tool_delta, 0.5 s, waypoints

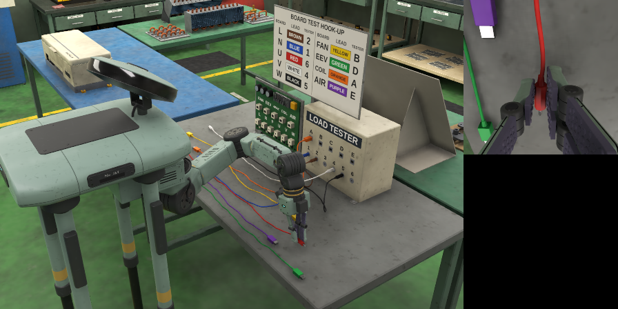R 191 1006 1265, 10 98 -16, 84 0 55, 11. Base. Camera 1900, -1 49 87, 100 2 0

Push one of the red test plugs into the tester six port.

R539593438489500445489 B500500500
